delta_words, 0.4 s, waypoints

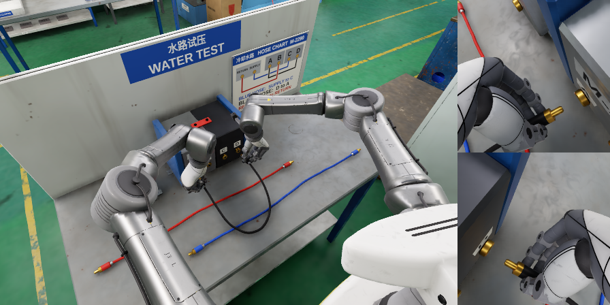R 66 800 689, -38 91 -18, 76 42 49, 12, tips 16 36 134, 26 63 136, 6 64 135, -11 46 60. L -113 799 573, 33 91 27, 76 -42 50, 12, tips 16 -37 134, 26 -64 135, 8 -65 134, -11 -46 60. Base. Camera 876, -1 74 67, 100 1 0

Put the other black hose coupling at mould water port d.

R left 1 away 2 tipaway 0 close 12t500524490i497487495m500489495r500499501 L left 1 away 2 tipaway 0 close 12t501477492i498512495m499511495r500501501 B500500500
